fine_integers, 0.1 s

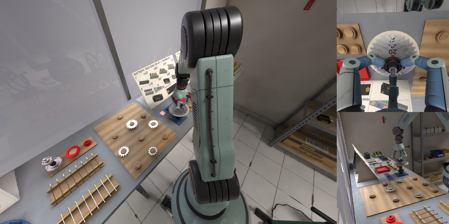R 312 -321 125, 0 0 -100, 56 83 0, 38, tips 0 -27 133, 23 14 132, -23 14 132. Base. Camera 22 149 673, 42 -52 -74, -77 -63 0
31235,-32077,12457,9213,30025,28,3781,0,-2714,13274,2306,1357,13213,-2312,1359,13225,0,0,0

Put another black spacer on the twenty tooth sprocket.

31236,-32079,11906,9210,30017,17,2283,0,-2541,13193,2026,1182,13141,-2019,1179,13077,-4,2,1
